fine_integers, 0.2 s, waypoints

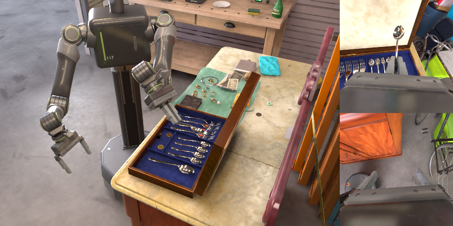R 635 -247 919, 26 35 -90, 74 -67 -5, 110. L 766 149 1190, 69 44 -58, 59 -80 10, 9. Camera 1597 -12 1912, -76 13 -63, 18 98 -2
63453,-24704,91899,-26199,-11555,-5676,11000,76567,14889,118957,-24725,-8902,-13265,928

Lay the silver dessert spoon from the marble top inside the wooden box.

63443,-24703,91893,-26201,-11561,-5686,11000,78819,12001,115148,-25047,-9930,-13057,765
